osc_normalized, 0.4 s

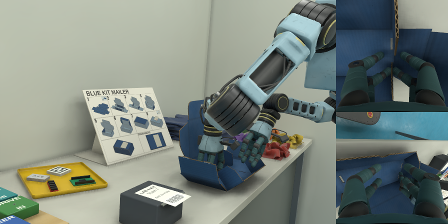R 287 43 87, 13 51 -85, -24 85 47, 46, tips 19 -30 131, 19 32 131, -19 32 131, -19 -32 131. L 361 158 38, 0 0 -100, -11 99 0, 32, tips 19 24 131, 19 -24 131, -19 -7 126, -19 7 126. Base. Camera -199 1068 392, 63 -76 -15, -76 -64 6

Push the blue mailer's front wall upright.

[-0.291, 0.194, -0.111, 0.298, -0.309, 0.075, 0.81, 0.000, 0.072, 0.000, 0.000, -0.091, 0.001, 0.000, -0.087, 0.001, 0.000, 0.079, 0.001, 0.000, 0.000, 0.000, 0.000, 0.000, 0.000, 0.43, 0.000, 0.000, 0.000, 0.000, 0.000, 0.000, 0.000, 0.000, 0.000, 0.000, 0.000, 0.000, 0.000, 0.000, 0.000]
